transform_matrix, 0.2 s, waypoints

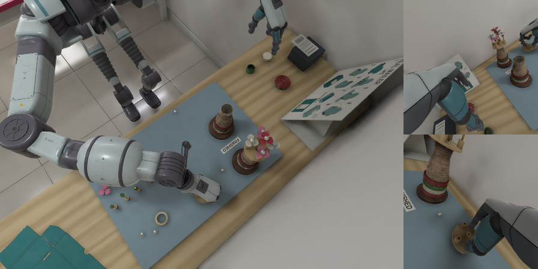R 954 -111 64, 0 -1 -100, 90 43 0, 19, tips 22 29 153, 23 84 155, 9 54 93. L 679 361 293, 0 0 -100, -100 0 0, 68, tips 22 2 154, 21 -118 155, 9 -54 92. Base. Camera 1005 -210 949, -25 24 -94, 62 79 4
right matrix: -0.427 0.904 0.004 0.954 0.904 0.427 -0.007 -0.111 -0.008 0.001 -1.000 0.064; gripper: 0.019; thumb: 0.022 0.029 0.153; index: 0.023 0.084 0.155; middle: 0.009 0.054 0.093
left matrix: 0.001 -1.000 -0.004 0.679 -1.000 -0.001 -0.002 0.361 0.002 0.004 -1.000 0.293; gripper: 0.068; thumb: 0.022 0.002 0.154; index: 0.021 -0.118 0.155; middle: 0.009 -0.054 0.092
base: 0.000 0.000 0.000

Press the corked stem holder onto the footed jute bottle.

right matrix: -0.427 0.904 0.005 0.954 0.904 0.427 -0.007 -0.111 -0.008 0.001 -1.000 0.065; gripper: 0.014; thumb: 0.022 0.034 0.152; index: 0.023 0.080 0.154; middle: 0.009 0.054 0.091
left middle: 0.009 -0.054 0.093
